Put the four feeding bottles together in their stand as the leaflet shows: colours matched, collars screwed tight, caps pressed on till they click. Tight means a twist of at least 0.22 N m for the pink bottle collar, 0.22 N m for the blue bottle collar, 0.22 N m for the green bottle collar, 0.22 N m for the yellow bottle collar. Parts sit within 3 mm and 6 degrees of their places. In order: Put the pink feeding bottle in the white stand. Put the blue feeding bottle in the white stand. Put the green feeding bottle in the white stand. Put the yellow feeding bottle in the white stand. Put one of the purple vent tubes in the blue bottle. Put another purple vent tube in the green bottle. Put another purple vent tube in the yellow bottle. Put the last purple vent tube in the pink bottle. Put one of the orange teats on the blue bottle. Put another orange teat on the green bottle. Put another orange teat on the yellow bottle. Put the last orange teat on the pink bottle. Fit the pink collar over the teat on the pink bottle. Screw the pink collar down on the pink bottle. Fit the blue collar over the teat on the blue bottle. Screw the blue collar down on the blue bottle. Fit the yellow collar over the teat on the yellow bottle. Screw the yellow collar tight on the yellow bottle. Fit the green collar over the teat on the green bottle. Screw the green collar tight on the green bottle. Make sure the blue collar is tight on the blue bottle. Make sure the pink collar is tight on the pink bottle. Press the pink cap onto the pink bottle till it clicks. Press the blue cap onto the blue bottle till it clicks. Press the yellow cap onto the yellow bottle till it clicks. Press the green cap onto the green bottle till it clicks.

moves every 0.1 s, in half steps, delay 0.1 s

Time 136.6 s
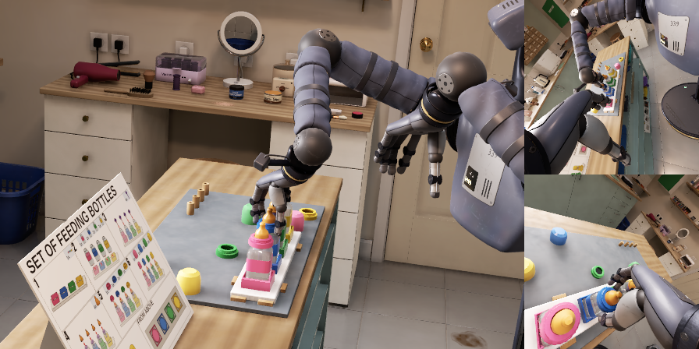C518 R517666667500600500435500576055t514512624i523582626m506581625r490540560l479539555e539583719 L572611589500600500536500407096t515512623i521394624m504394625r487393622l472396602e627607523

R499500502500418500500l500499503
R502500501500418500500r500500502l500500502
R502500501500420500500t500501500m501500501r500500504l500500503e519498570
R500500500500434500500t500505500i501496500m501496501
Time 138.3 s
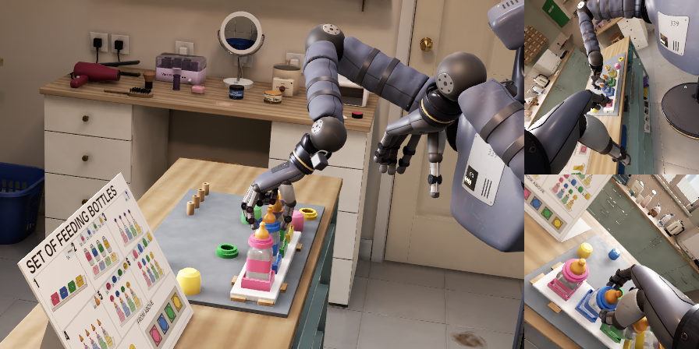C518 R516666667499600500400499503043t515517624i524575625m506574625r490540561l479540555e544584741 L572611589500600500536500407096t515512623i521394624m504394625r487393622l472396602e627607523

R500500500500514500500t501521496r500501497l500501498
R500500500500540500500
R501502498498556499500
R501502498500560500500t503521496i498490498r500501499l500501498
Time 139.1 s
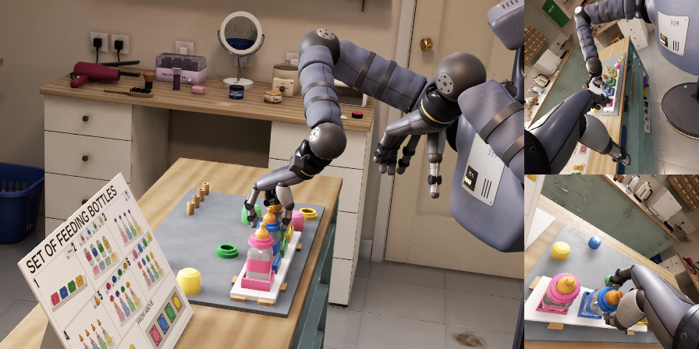C518 R516666667499600500411500546041t507518623i525574625m507575625r490542557l478542551e540586730 L572611589500600500536500407096t515512623i521394624m504394625r487393622l472396602e627607523

hold
R498500499500520500500t515521496i497489498m499489497r500501499
R498500499500548500500e491502458
R499500497500548500500
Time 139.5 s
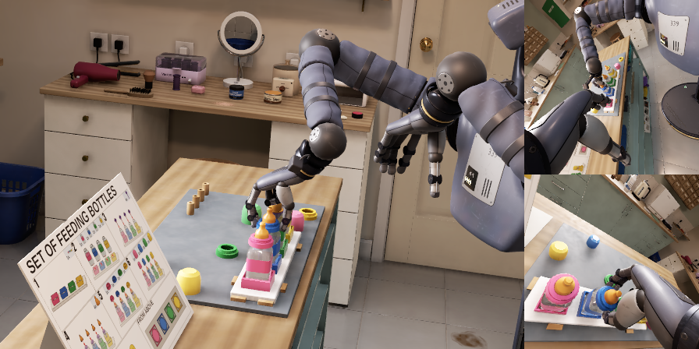C518 R517666668500600500416500555040t511518624i524575625m506571625r490543556l478542551e539586726 L572611589499600500535500407096t515512623i521394624m504394625r487393622l472396602e627607523

R498500496500524500500t513520496i498488498m499496499
hold
hold
R493502496499486502500
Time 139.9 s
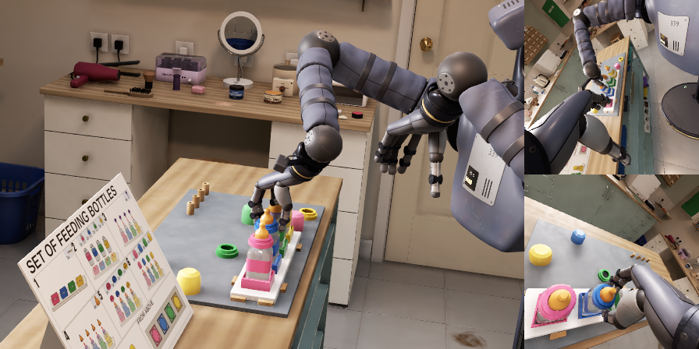C518 R517666668500600500426500567036t512521623i524575625m505568624r490543556l478542551e538586724 L572611589499600500535500407096t515512623i521394624m504394625r487393622l472396602e627607523

R493502496500470500500
R495502497500464500500t512518496i498486497m501500500
R495504497500464500500t507514498i499489498
R498504496500476500500t500505499i500496499m500501500e505494515
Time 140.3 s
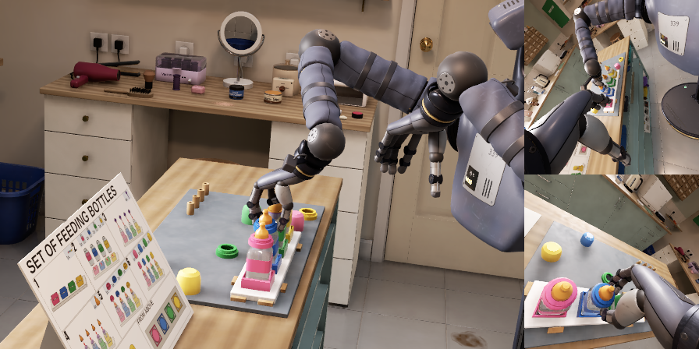C518 R517666668500600500413500550036t518521624i523576626m506567624r490543556l478542551e540586729 L572611589499600500536500407096t515512623i521394624m504394625r487393622l472396602e627607523

R498504499500490500500t495499500i501500500
R498504499t495498500i501502500m499502500
R498498499t497499500i500501500
R500476500t499498500i500502500m500502500
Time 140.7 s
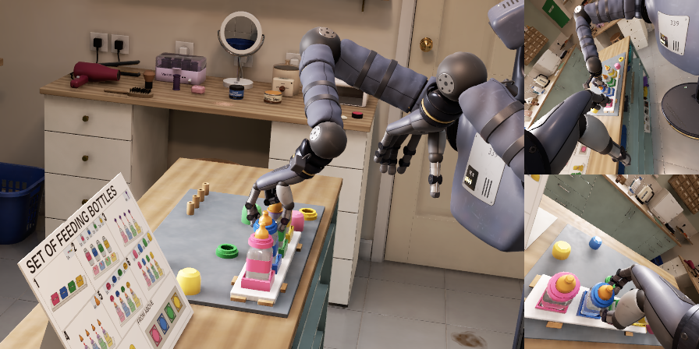C518 R516666667500600500410500543039t514519624i523577625m505569624r490543556l478542551e540585730 L572611589500600500536500407096t515512623i521394624m504394625r487393622l472396602e627607523

R502450504t500494500i500506500m500510501r500499501l500499501
R506434516500488500500t501490500i500508500m501514501r500499502
R511430534500472500500m501512501r500500505l501498505
R517446561500450500500i500502500m501507501r500499504l501499504e558490617
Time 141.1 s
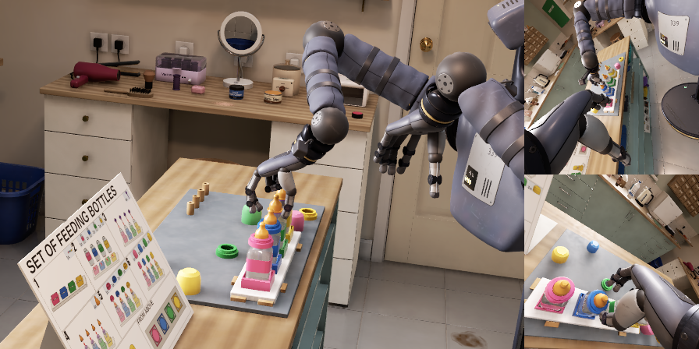C518 R517655670500600500407500537056t514511624i523584625m506580625r490542557l478541552e545580740 L572611588500600500536500407096t515512623i521394624m504394625r487393622l472396602e627607523

R524470580500434500500r500499507e576520650
R528490588499428497500l500500502e593556661
R528500588501428498500r500499504
R527504582500432500500l500500502
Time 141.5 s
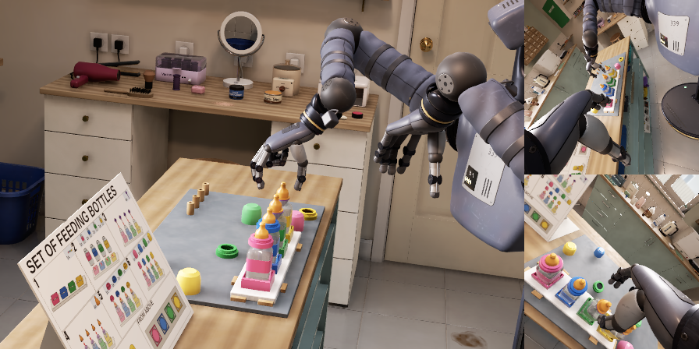C518 R523649687500600500401500489062t515508624i523585625m506585625r490541565l479540556e565590773 L572611589500600500536500407096t515512623i521394624m504394625r487393622l472396602e627607523

R524506576500434500500l500500502
R523506575500436500500
R523506575500436500500l500500502
R523506577503434499500
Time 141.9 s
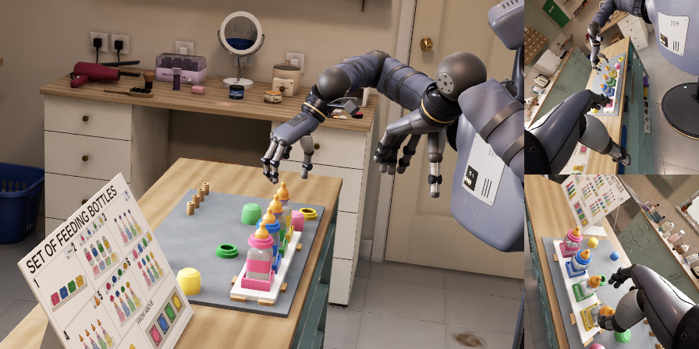C518 R528650704500600499418499443062t515508624i523585625m506585625r491540566l478539558e589613790 L572611589500600500536500407096t515512623i521394624m504394625r487393622l472396602e627607523

R525506579503434499500
R526506581501432498500
R525506583501428498500
R525506586503426499500
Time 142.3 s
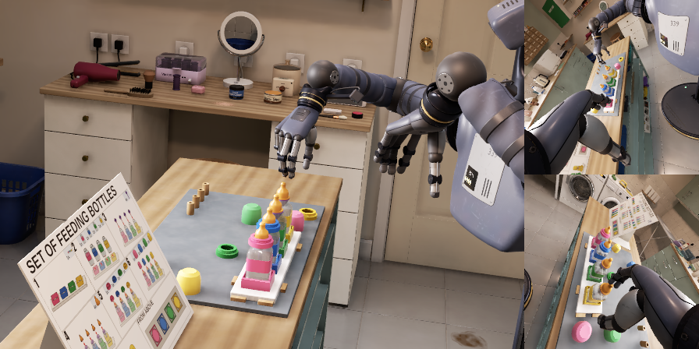C518 R534651722500600499456499410062t515508624i523585625m506585625r491540566l478539560e602625792 L572611589500600500536500407096t515512623i521394624m504394625r487393622l472396602e627607523

R526506589503426499500e507512500
R527510587501426498500e498506499
R526518584503428499500e491494499
R523534577504434498500
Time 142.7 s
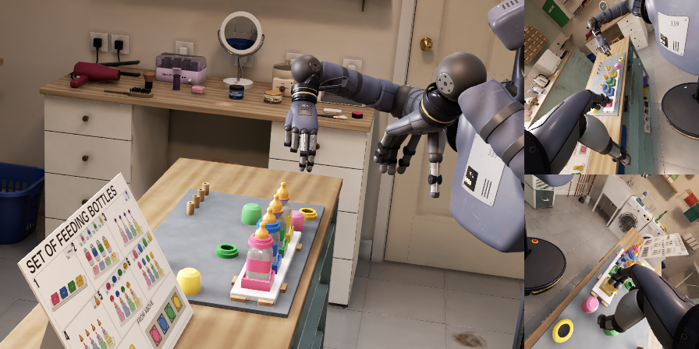C518 R539653740499600499510499401062t515508624i523585625m506585625r491540566l478539560e603627792 L572611589500600500536500407096t515512623i521394624m504394625r487393622l472396602e627607523

R519562563504448498500
R511586541504464498500e502476504
R506600523504480498500
R502598508503492499500
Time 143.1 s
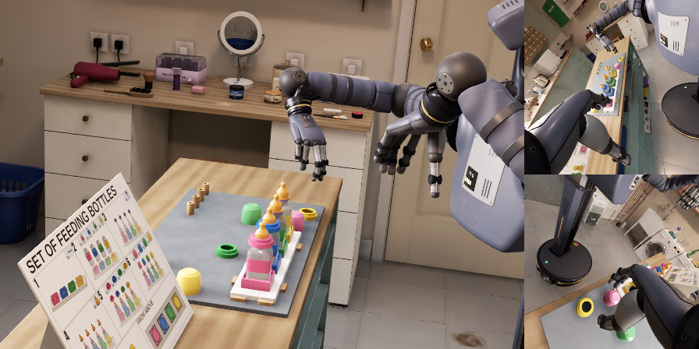C518 R543668752500600499543499410062t515508624i523585625m506585625r491540566l478539560e604623793 L572611589500600500536500407096t515512623i521394624m504394625r487393622l472396602e627607523

R501578503
R502554501
R500526500e493488500
hold
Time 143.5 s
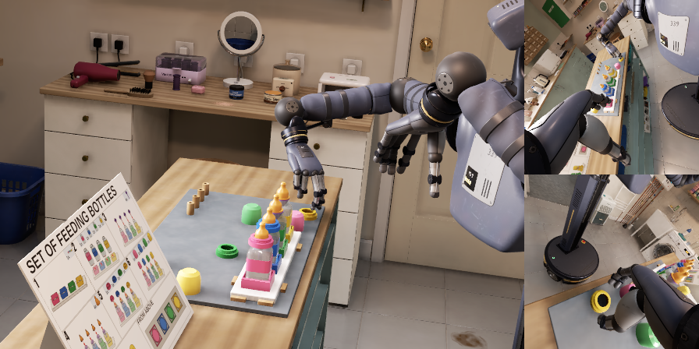C518 R543684753500600500544500410062t515508624i523585625m506585625r491540566l478539560e602621793 L572611589500600500536500407096t515512623i521394624m504394625r487393622l472396602e627607523

hold
hold
hold
R502514501t500506501i500495500m500495500
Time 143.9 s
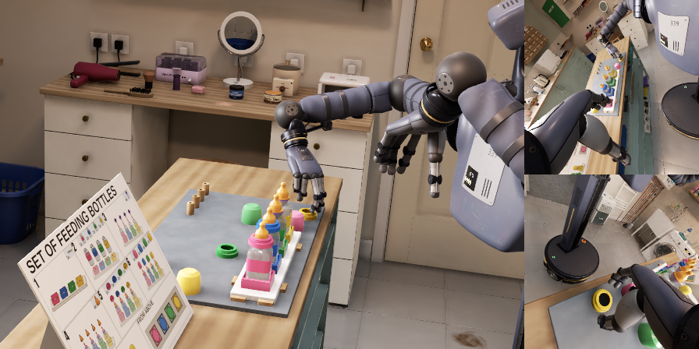C518 R543684753500600500544500410062t515508624i523585625m506585625r491540566l478539560e602621793 L572611589500600500536500407096t515512623i521394624m504394625r487393622l472396602e627607523

R503528499
R501532498t500505500i500495500m500495500
R498528499t500504500i500495500m500495500
R500516500t500504500i500495500m500495500
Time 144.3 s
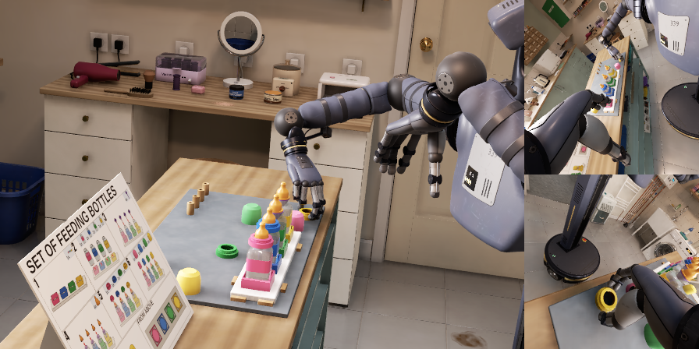C518 R543690753500600500544500410049t515515624i523579625m506578625r491540566l478539560e601620793 L572611589500600500536500407096t515512623i521394624m504394625r487393622l472396602e627607523

Rt500504500i500495500m500495500
Rt500499500i500495500m500495500
Rt500501500i500499500m500499500
Rt501509499i500496499m500496499r500500499l501500499
Rt501518497i499493499m500493498r500500497l501500497
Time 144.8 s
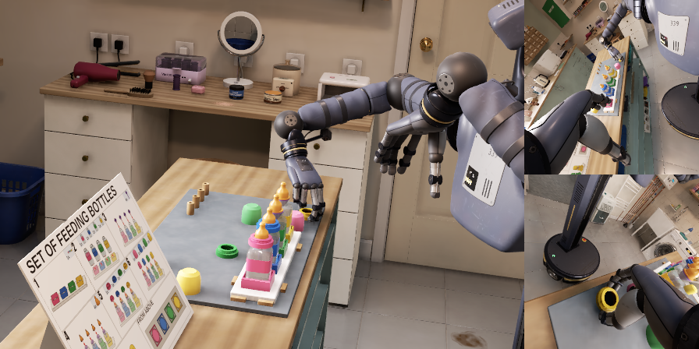C518 R543690752500600500544500410046t515516625i524577626m507577625r491540566l479539559e600620793 L572611589499600500536500407096t515512623i521394624m504394625r487393622l472396602e627607523

R501500503500498500500t502521496i499490498m499490497
R500480500500496500500r500500497l500500497
R497456493500490500500t501520496i499488498m500489497r500500497
R489432476500472500500l500500498
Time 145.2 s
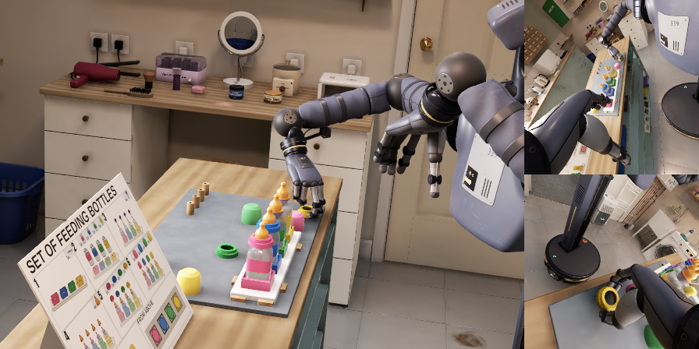C518 R543686752500600500548500412043t515518624i524576625m506576625r491540562l479540556e601620793 L572611589500600500536500407096t515512623i521394624m504394625r487393622l472396602e627607523

R481420459501450498500r499500497l501501498
R476428449503436499500
R474442445500430500500r500501497l500501498
R477452444500430500500
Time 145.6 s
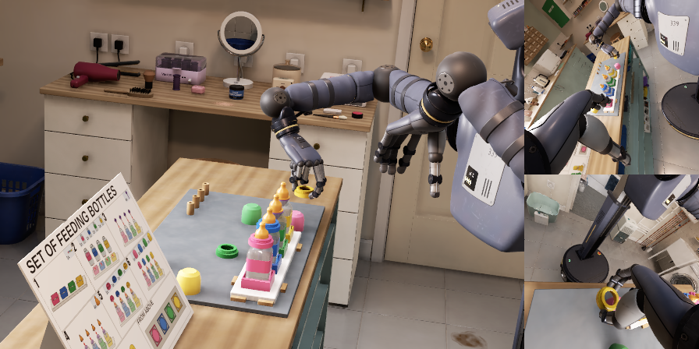C518 R538670742499600500582500442043t515518624i524575625m506575625r490540559l479541553e584612788 L572611589500600500536500407096t515512623i521394624m504394625r487393622l472396602e627607523

R477456444501430498500l500500498
R477458444501428498500
R477458444500428500500r499501499l500501499
R477458444500430500500e430458440
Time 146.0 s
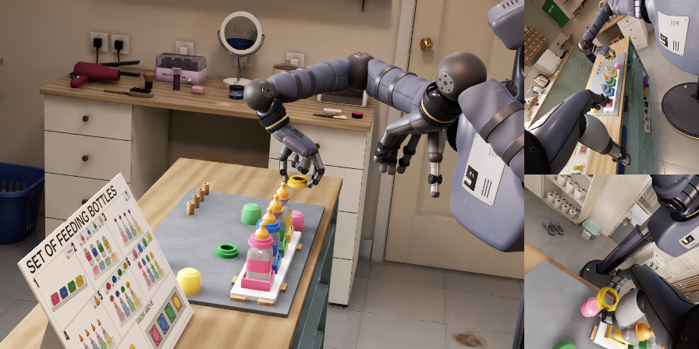C518 R533661729500600500600500493043t515518624i524575625m506575625r490541557l478541551e566604777 L572611589500600500536500407096t515512623i521394624m504394625r487393622l472396602e627607523

R477458444500430500500
R477458444500430500500r500502499
R477460444500430500500e453450433
R477464447500434500500e462436430
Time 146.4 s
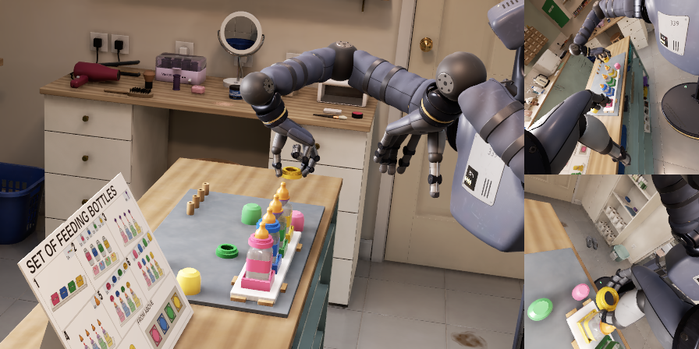C518 R528652717500600500589500546043t515518624i524575625m506575625r490543556l478542551e553595763 L572611589500600500536500407096t515512623i521394624m504394625r487393622l472396602e627607523

R480474454500440500500e474442438
R486498467500458500500
R492516480500476500500
R497516493500490500500
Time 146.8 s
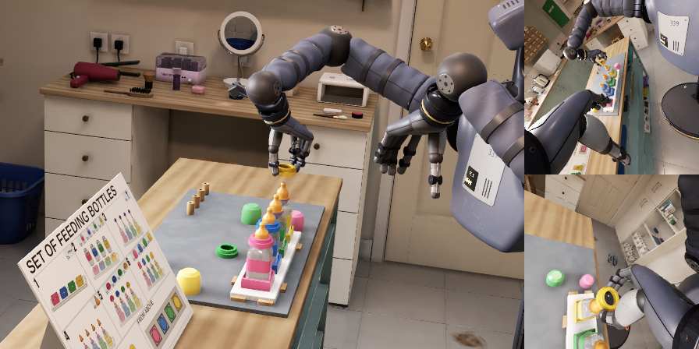C518 R525650709500600500569500573043t515518624i524575625m506575625r490543556l478542551e549588753 L572611589500600500536500407096t515512623i521394624m504394625r487393622l472396602e627607523

hold
hold
R500500500
R500502500
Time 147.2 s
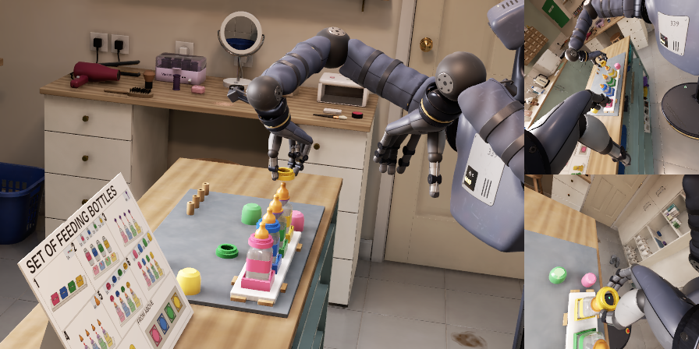C518 R525651709500600500568500573043t515518624i524575625m506575625r490543556l478542551e548588753 L572611589500600500536500407096t515512623i521394624m504394625r487393622l472396602e627607523

R501516498
R502530497
R502542497500498500500
R501550498
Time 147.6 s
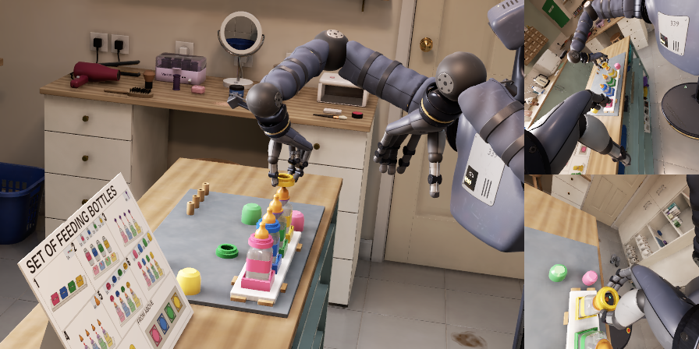C518 R525657708500600500568500574043t515518624i524575625m506575625r490543556l478542551e547591752 L572611589500600500536500407096t515512623i521394624m504394625r487393622l472396602e627607523

R501546498e492514495
R500534500
R500518500
hold
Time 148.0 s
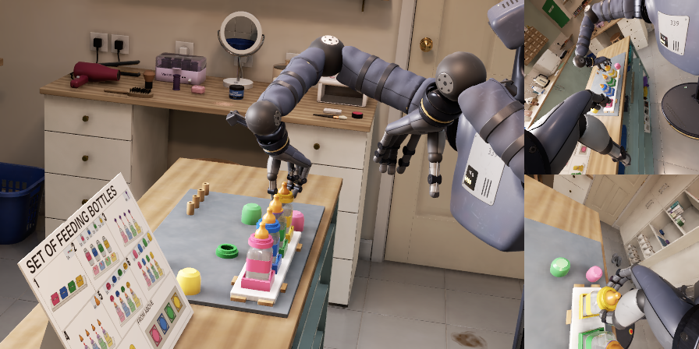C518 R525665708500600500567500574043t515518624i524575625m507575625r490543556l478542551e546593752 L572611589500600500536500407096t515512623i521394624m504394625r487393622l472396602e627607523

hold
hold
R498502499500522500500
R498502499500548500500
R498502499499576502500e508510517
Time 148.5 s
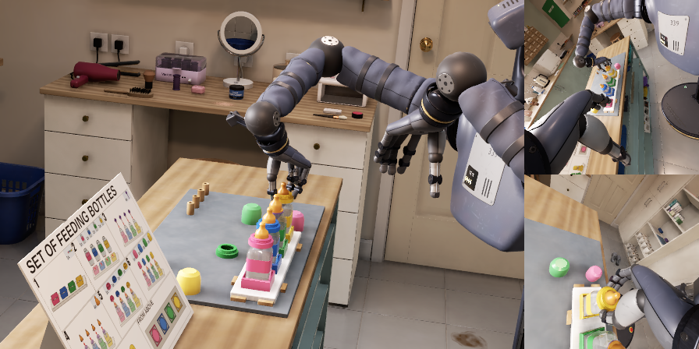C518 R525664708500600500576500566043t515518624i524575625m507575625r490543556l478542551e546594752 L572611589500600500536500407096t515512623i521394624m504394625r487393622l472396602e627607523

R497502501499596502500
R497502501499604502500e523512539
R497504501497608501500
R497504501497608501500
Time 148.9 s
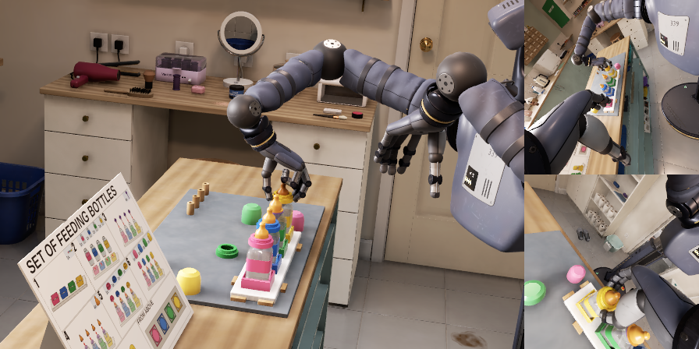C518 R525665708500600501600500500043t514518624i524575625m507575625r490543556l478542551e551597761 L572611589500600500536500407096t515512623i521394624m504394625r487393622l472396602e627607523

R496502502499608502500
R496502502499608502500
R496502502499606502500t503521495m500490498
R497504505499606502500
